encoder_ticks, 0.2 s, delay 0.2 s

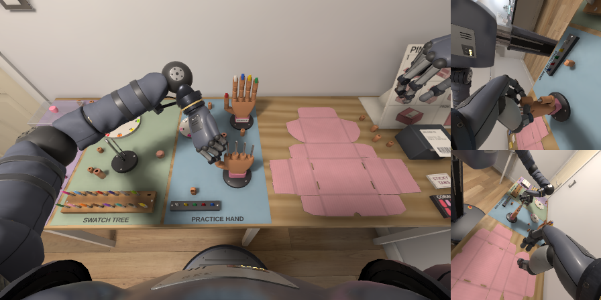R joints 104 78 -84 87 128 -97 -67, 441 -410 323, 0 0 -100, 8 100 0, 23, tips 15 28 125, 24 65 126, 6 66 126, -9 40 66, -21 39 59. L joints 64 29 -68 94 117 -91 -127, 415 12 145, 1 -57 -82, 100 2 0, 5, tips 18 -32 106, 18 -61 108, 6 -44 67, -10 -42 60, -22 -41 54. Torso joints 693. Base. Head 0 56. Camera 122 -1 590, 56 0 -83, 0 -100 0
3227,2935,1094,3039,3503,942,1286,23,15,28,125,24,65,126,6,66,126,-9,40,66,-21,39,59,2780,2374,1274,3113,3377,1012,598,5,18,-32,106,18,-61,108,6,-44,67,-10,-42,60,-22,-41,54,693,0,0,2048,2047,2686

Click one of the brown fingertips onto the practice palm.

3228,2935,1094,3038,3503,941,1286,24,15,29,125,24,65,126,6,66,126,-9,40,66,-21,39,59,2778,2372,1264,3105,3373,1015,583,1,18,-35,105,19,-58,107,6,-44,67,-10,-41,60,-21,-41,54,692,0,0,2048,2047,2685
